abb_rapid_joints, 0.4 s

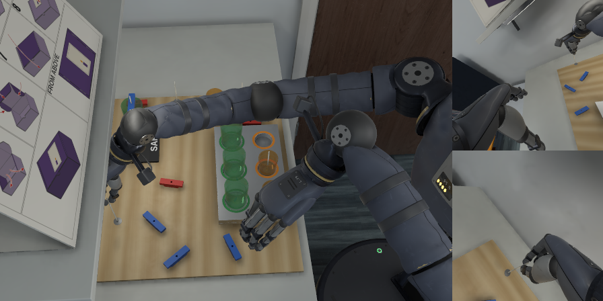R joints 73 32 -40 52 45 -73 11, 751 -369 159, 1 0 -100, 100 -9 1, 0, tips 15 38 124, 16 54 126, 7 44 72, -10 40 65, -22 39 58. L joints 111 4 -76 87 -106 101 -100, 505 -83 344, 0 0 -100, -100 0 0, 96, tips 15 12 123, 21 -106 124, 4 -106 125, -13 -107 122, -28 -104 102. Torso joints 686. Camera 771 259 1140, -26 -52 -81, -89 45 0
T_ROB_R: MoveAbsJ [73.2,32.3,-40.2,51.7,44.7,-73.3,10.6], vmax, fine, tool0;
T_ROB_R: g_MoveTo 0.0;
T_ROB_R: Set_thumb [14.5,38.1,124.3];
T_ROB_R: Set_index [16.3,53.6,125.6];
T_ROB_R: Set_middle [6.5,44.0,72.3];
T_ROB_R: Set_ring [-9.7,40.2,64.7];
T_ROB_R: Set_little [-21.6,39.0,58.4];
T_ROB_L: MoveAbsJ [111.5,4.0,-76.3,87.5,-106.3,101.5,-100.1], vmax, fine, tool0;
T_ROB_L: g_MoveTo 96.0;
T_ROB_L: Set_thumb [15.0,12.0,123.1];
T_ROB_L: Set_index [21.1,-105.7,124.2];
T_ROB_L: Set_middle [4.0,-106.2,125.3];
T_ROB_L: Set_ring [-12.6,-106.9,121.5];
T_ROB_L: Set_little [-28.2,-104.4,102.2];
Set_torso [685.7];

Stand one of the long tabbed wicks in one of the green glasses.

T_ROB_R: MoveAbsJ [65.3,47.3,-36.5,81.2,52.4,-85.0,18.5], vmax, fine, tool0;
T_ROB_R: Set_thumb [14.8,39.6,123.9];
T_ROB_R: Set_index [16.2,52.1,125.1];
T_ROB_R: Set_middle [6.5,44.0,72.1];
T_ROB_R: Set_ring [-9.7,40.3,64.6];
T_ROB_R: Set_little [-21.3,39.0,58.9];
T_ROB_L: MoveAbsJ [111.4,4.1,-76.3,87.6,-106.4,101.4,-100.0], vmax, fine, tool0;
Set_torso [686.5];
